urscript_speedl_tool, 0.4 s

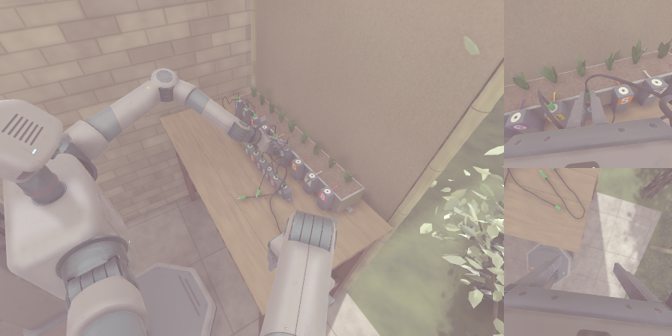R 86 624 196, 0 100 0, 59 0 -81, 128. L 138 759 857, 76 57 32, 38 0 -92, 12. Base. Camera 885, -1 73 69, 100 1 0

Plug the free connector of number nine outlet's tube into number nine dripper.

speedl(in_tool([0.000, 0.000, 0.000, 0.00, 0.00, 0.00]), a=5) # right
rq_move(0) # right
speedl(in_tool([-0.012, -0.006, 0.010, -0.28, -0.03, 0.22]), a=5) # left
rq_move(255) # left
set_base([0.000, 0.000, 0.000])
